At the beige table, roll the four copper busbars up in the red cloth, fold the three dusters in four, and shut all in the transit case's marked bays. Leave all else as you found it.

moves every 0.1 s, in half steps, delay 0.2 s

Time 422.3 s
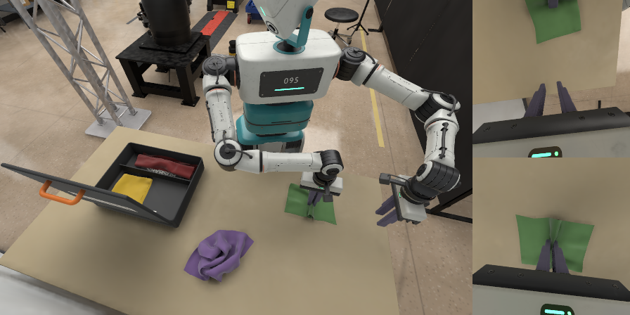C552 R566693340505600499404505528005e488627349 L615676317500600500526500596030e653612382

hold
R499496502
R499486502501500503500
R498470499499500504500
R498454499499500504500
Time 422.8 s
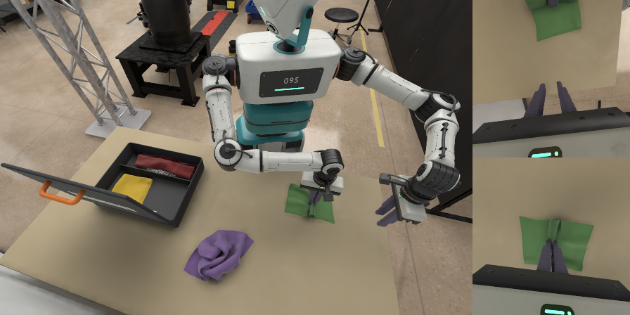C552 R566692340505600499404505528004e488627349 L615676317500600500526500596030e653612382

R497436501501500506500
R494424498
R489416495501500503500
R482414491502500504500e498446489
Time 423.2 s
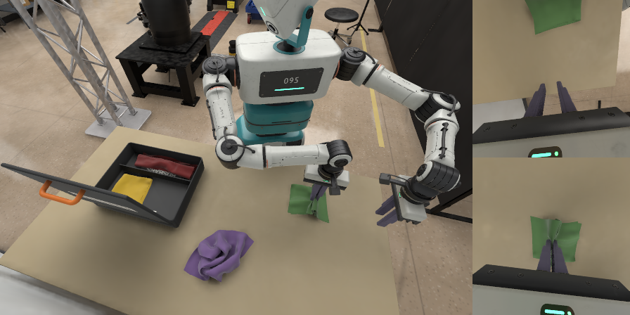C552 R565680340502600499404502528004e490622348 L615676317500600500526500596030e653612382

R476422489e487428487
R472434489e474424488
R462448489500498500500e462450492
R452460490e454462494 Le500498500
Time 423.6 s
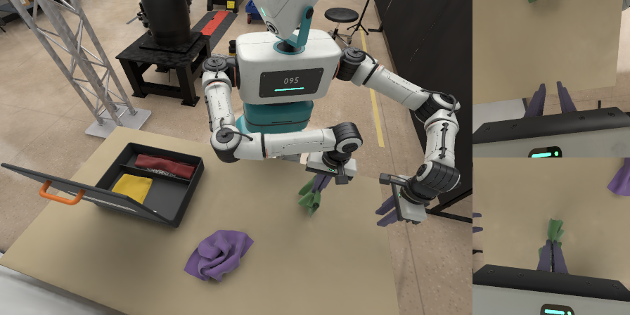C552 R561662338500600500404500528004e488609345 L615676317500600500526500596030e653612382

R437466490e443460496
R426470490e429474499 L500502500
R415472492e421484503
R411476494e417472510
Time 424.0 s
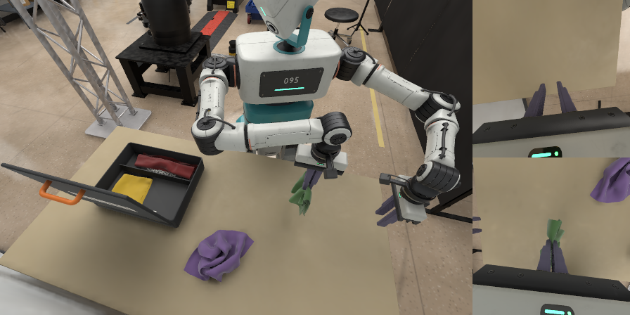C552 R549653336500600499404501527004e477599344 L615676317500600500526500596030e653612382

R408480495e415472516
R405482495e414482522
R407486496e420498524
R413490498e428502527
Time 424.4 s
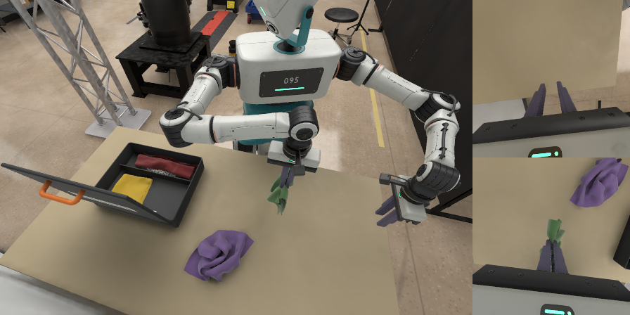C552 R529648334501600499404501527004e458594346 L615676317500600500526500596030e653612382

R417494498
R417494498
R417494498
R417496498
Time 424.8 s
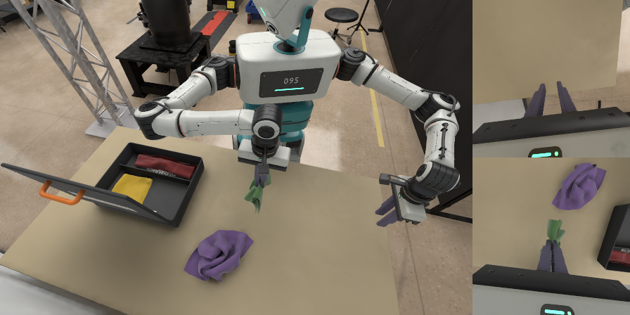C552 R510646334501600499404501527004e440594353 L615676317500600500526500596030e653612382

R416496500
R416496500
R416496500
R415496502
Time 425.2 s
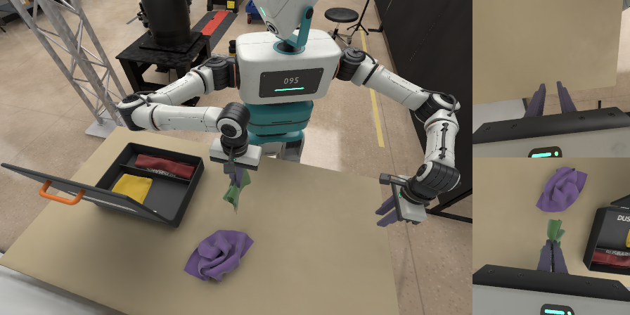C552 R491645334501600499404501527004e426595363 L615676317500600500526500596030e653612382

R416498505501500503500
R416498505
R417498506
R418498508
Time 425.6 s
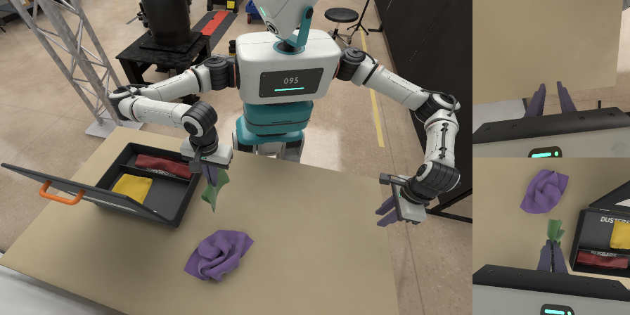C552 R472644335500600500404500527004e414597375 L615676317500600500526500596030e653612382

R417500510
R419500511
R419500511
R417502513
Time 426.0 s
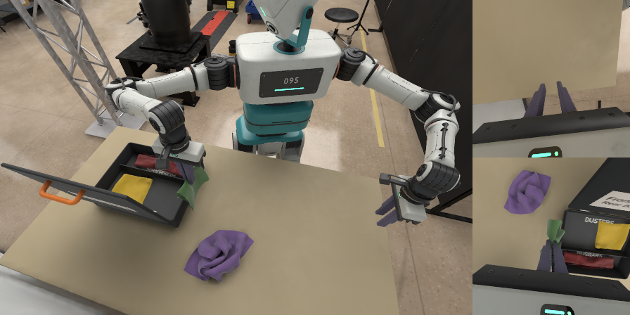C552 R456644337500600499404500527004e406599388 L615676317500600500526500596030e653612382

R416504515
R418506516
R418508516
R420508517
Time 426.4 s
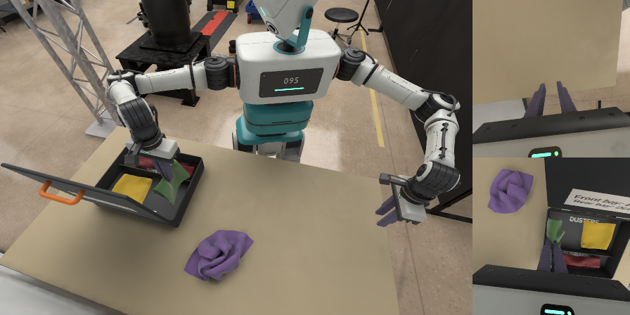C552 R435645340500600500404500527004e401600401 L615676317500600500526500596030e653612382

R420508517
R420510517
R423514519
R425518520
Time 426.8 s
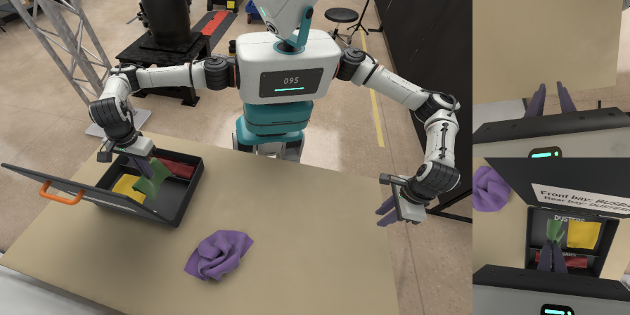C552 R417647344500600500404500527004e399600413 L615676317500600500526500596030e653612382

R426524518
R430530519
R441528517e499504523
R454524513e499504516
